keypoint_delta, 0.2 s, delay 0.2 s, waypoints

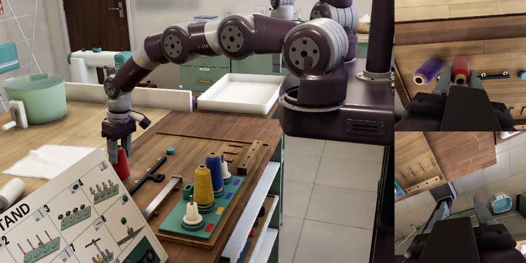R 272 372 1478, 0 100 -1, 52 1 86, 62. L -258 549 1183, -11 99 8, 58 0 82, 42. Base. Camera 650, -2 38 93, 100 4 0

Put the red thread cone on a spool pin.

R501500500 L500483499495499494507500509 B500499499
